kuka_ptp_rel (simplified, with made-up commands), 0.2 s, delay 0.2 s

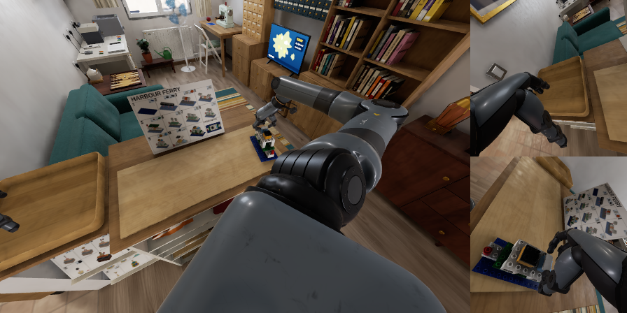R joints -45 74 34 86 110 -64 -71, 296 -669 127, -6 -14 -99, 81 58 -13, 22, tips 17 19 107, 26 73 109, 6 44 74, -13 40 66. L joints 47 39 -34 115 35 -100 55, 597 107 312, 0 0 -100, -100 0 0, 96, tips 17 13 122, 29 -106 123, 6 -107 125, -18 -107 121. Torso joints 759. Base. Head -58 51. Camera 91 -65 658, 34 -53 -78, -85 -53 0

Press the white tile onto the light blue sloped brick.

R: PTP_REL {A1 0.72, A2 -0.66, A3 1.10, A4 -1.48, A5 1.75, A6 -1.90, A7 0.06}
R: GRIP(17.6)
R: SET_thumb({thumb_x 0.1, thumb_y 5.4, thumb_z 0.1})
R: SET_index({index_x 0.1, index_y -5.1, index_z 0.1})
